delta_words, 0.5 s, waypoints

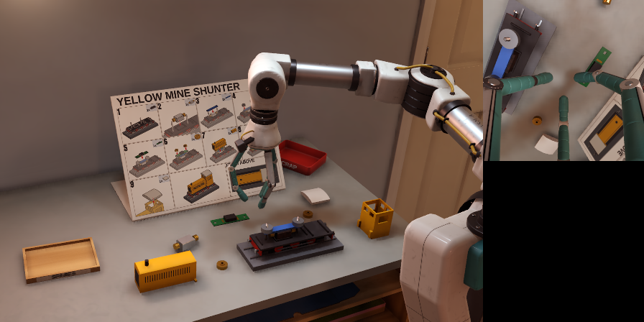R 77 787 1252, -1 100 1, -41 -1 91, 37, tips 0 -25 200, 21 13 199, -21 12 200. Camera 878, 3 48 88, 100 -5 0

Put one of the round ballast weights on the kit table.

R right 94 up 19 near 66 tipaway 0 open 1t500500500i500500500m500500500
